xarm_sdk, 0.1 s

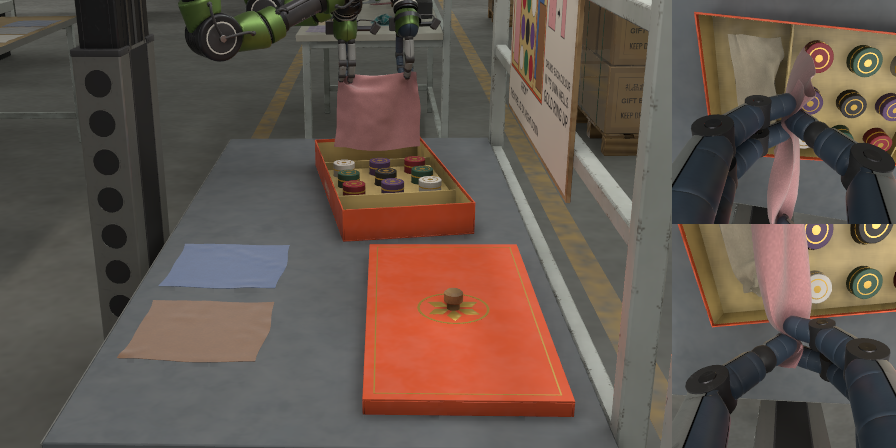R 420 101 1064, -1 0 -100, 24 -97 0, 0, tips 0 0 143, 12 8 147, -12 13 143. L 567 142 1067, 0 0 -100, 24 -97 0, 0, tips 0 9 145, 12 0 146, -12 -1 147. Base. Camera 672 -2089 1480, -12 93 -34, 99 12 -2
right.set_servo_cartesian([420.5, 101.3, 1063.8, -179.8, 0.4, 13.7])
right.set_gripper_position(0)
right.move_thumb(0.0, 0.4, 142.6)
right.move_index(11.5, 8.2, 147.1)
right.move_middle(-11.5, 13.0, 142.9)
left.set_servo_cartesian([567.1, 141.8, 1066.8, 179.8, -0.2, 13.8])
left.set_gripper_position(0)
left.move_thumb(0.0, 9.3, 145.1)
left.move_index(11.5, -0.2, 145.9)
left.move_middle(-11.5, -0.7, 146.6)
base.move(0.0, 0.0, 0.0)

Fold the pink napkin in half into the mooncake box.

right.set_servo_cartesian([419.4, 106.9, 1054.1, -179.8, 0.4, 13.7])
right.move_thumb(0.0, 19.5, 129.9)
right.move_index(11.5, -15.0, 135.8)
right.move_middle(-11.5, 5.3, 139.8)
left.set_servo_cartesian([563.2, 154.6, 1055.4, 179.9, -0.2, 13.8])
left.set_gripper_position(1)
left.move_thumb(0.0, -15.6, 130.7)
left.move_index(11.5, 18.7, 135.4)
left.move_middle(-11.5, 19.5, 135.3)
base.move(0.0, 0.1, 0.0)
